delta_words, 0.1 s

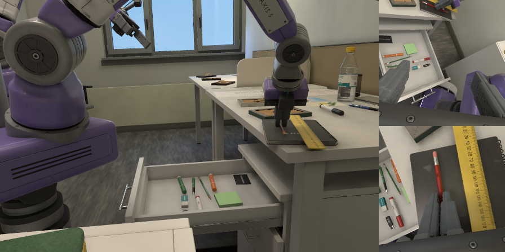R 237 174 699, 10 85 52, 98 0 -20, 6. L -177 -74 985, 55 59 -59, -43 -41 -80, 94. Camera 466, -1 25 97, 100 4 0

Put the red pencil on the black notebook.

R right 0 open 16 L right 0
